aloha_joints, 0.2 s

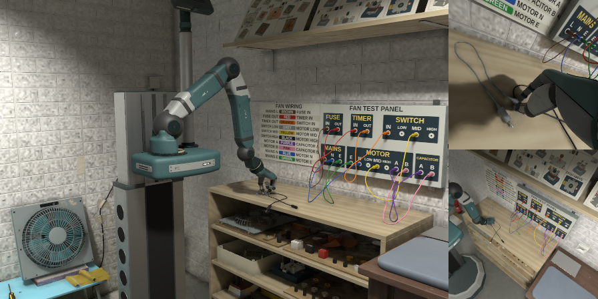R joints -81 45 127 -32 24, 105 481 15, -23 13 -96, 47 88 0, 0, tips 16 35 125, 17 56 126, 6 44 68. Torso joints 660. Base. Camera 1349 -812 457, -76 64 -14, 65 76 -1
[-1.420, 0.784, 2.218, -0.554, 0.427, 0.00, 0.016, 0.035, 0.125, 0.017, 0.056, 0.126, 0.006, 0.044, 0.068, 0.660, 0.000, 0.000, 0.000]

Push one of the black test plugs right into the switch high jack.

[-1.425, 0.780, 2.181, -0.485, 0.270, 0.00, 0.016, 0.047, 0.121, 0.017, 0.048, 0.123, 0.006, 0.044, 0.065, 0.660, 0.000, 0.000, 0.000]
